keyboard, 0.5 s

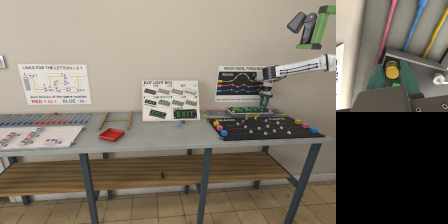R 797 469 1425, 0 100 0, 55 0 -83, 31. Base. Camera 537, 1 36 93, 100 -2 0

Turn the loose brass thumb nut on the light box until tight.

> q60
